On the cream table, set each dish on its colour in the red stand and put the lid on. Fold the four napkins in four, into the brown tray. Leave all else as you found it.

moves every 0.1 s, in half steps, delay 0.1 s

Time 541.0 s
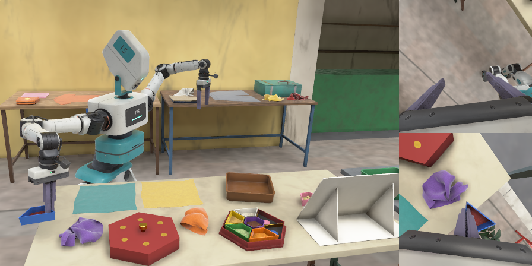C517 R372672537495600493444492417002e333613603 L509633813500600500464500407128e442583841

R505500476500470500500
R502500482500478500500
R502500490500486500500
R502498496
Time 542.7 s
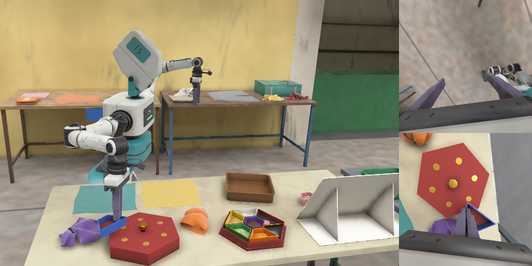C517 R449672533499600492493491401002e399615587 L495633841500600500493500400128e421583849

B529502570
B527502564
B523502556
B519501547
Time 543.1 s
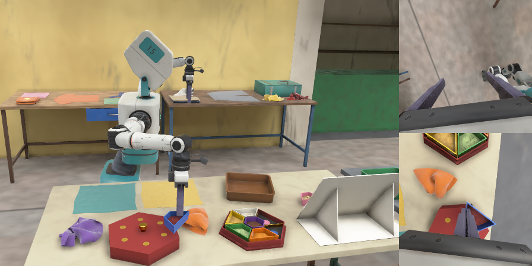C517 R500672547501600491514491401002e438615589 L482633858500600500514500401128e408583850

B514500535
R497500497 B509500522
L501498499 B505500509
R496498498 B507500501
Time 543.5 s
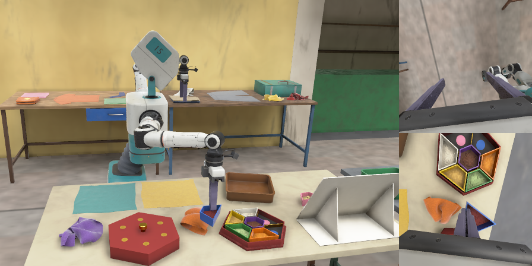C517 R522672557502600491523491403002e452615592 L474633865500600500523500403128e403583850

L501500499 B517500498
B531500499
R504502502 B543500500
B552500500
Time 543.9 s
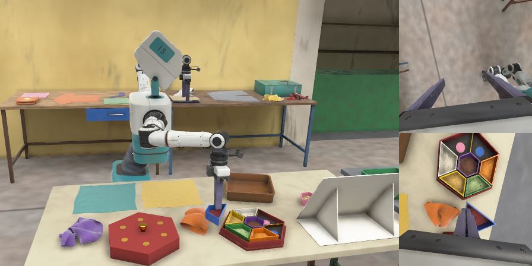C517 R530672559502600492523491403002e463614595 L484633867500600500523500403128e415583853

B558500499
B562500499
B563500499
B561500499
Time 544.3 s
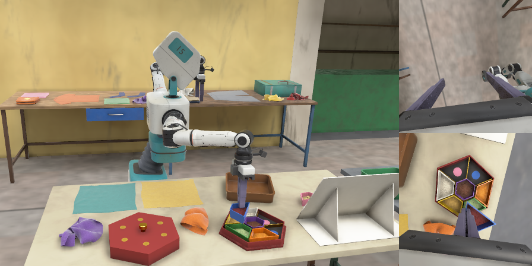C517 R555672564502600492523491403002e489614601 L510633872500600500522500403128e441583859

B556500499
B548500499
B539500499
B528500500
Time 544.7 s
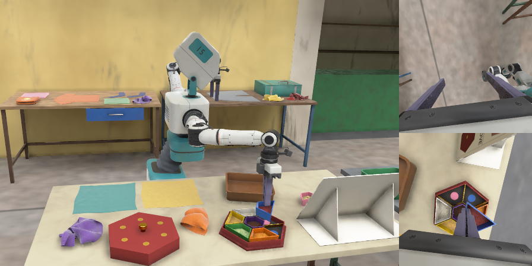C517 R578672569502600491522491403002e510614606 L534633878500600500522500402128e463583864

B515500500
hold
hold
hold
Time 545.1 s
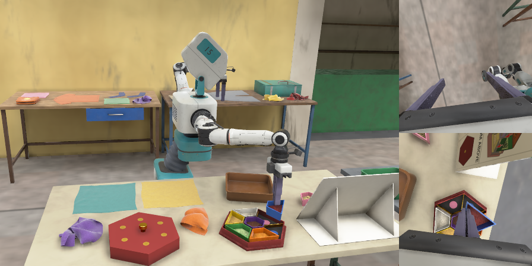C517 R583672571502600491522491403002e513614606 L539633879500600500522500402128e467583865

hold
hold
hold
hold
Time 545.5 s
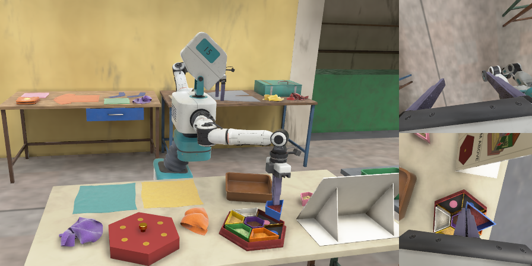C517 R583672570502600491522491403002e513614606 L539633879500600500522500402128e467583865

R500504500
R501510501
R501520501
R503528500
R503532500
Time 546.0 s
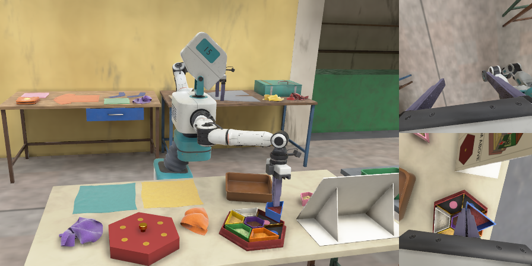C517 R583675571502600491522491403002e513614606 L539633879500600500522500402128e467583865

R504532502
R504532502
R503530500
R501522501501498499500
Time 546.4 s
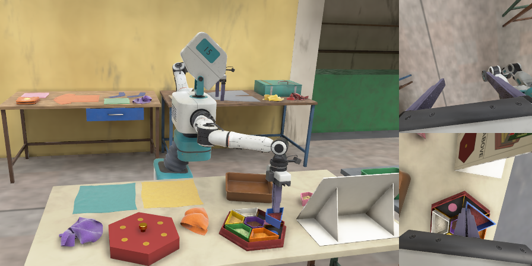C517 R584682571502600492522491403002e514615606 L539633879500600500522500402128e467583865

R501512501
R500504500500500500500
hold
hold
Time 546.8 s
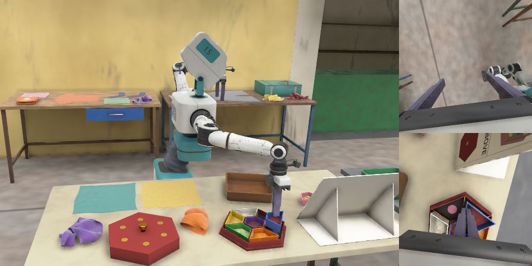C517 R584685571502600492523492403002e514615606 L539633879500600500522500402128e467583865

hold
R500504500
R500508500
R500512500
R500516500
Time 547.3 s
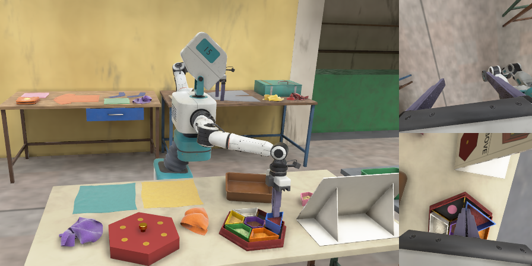C517 R584686571502600492523492403002e514615606 L539633879500600500522500402128e467583865

R501518499
R500518500
R500518500
R500516500
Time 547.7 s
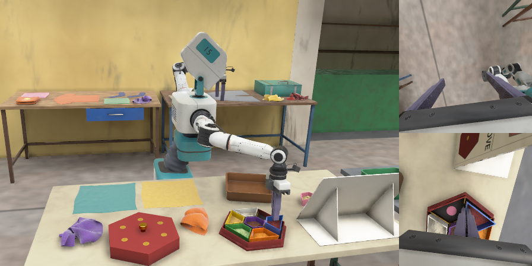C517 R584691571502600492523492403002e514615606 L539633879500600500522500402128e467583865

R499516499
R500514500
R500510500
R500508500
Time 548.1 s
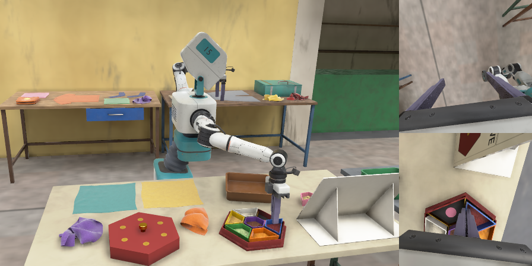C517 R584694571502600492523492403002e515615606 L539633879500600500522500402128e467583865

hold
R500500500
hold
hold
R500500500500500500512
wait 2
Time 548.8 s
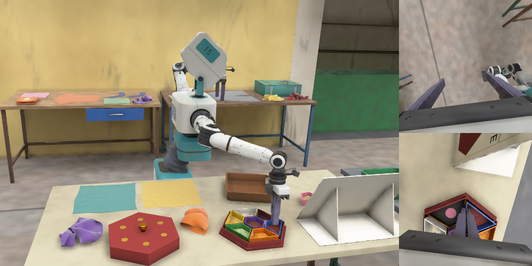C517 R584694571502600492523492403002e515615606 L539633879500600500522500402128e467583865

hold
hold
hold
R500492500
R500482500
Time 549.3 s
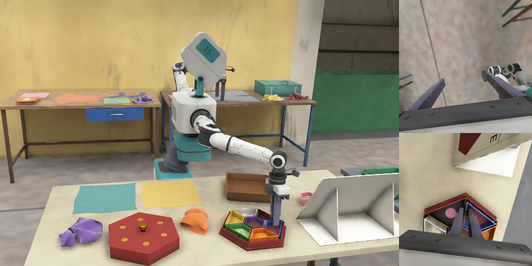C517 R584694571502600492523492403014e515615606 L539633879500600500522500402128e467583865

R500470500
R501460501
R504456507501500501500
R509458519501500501503
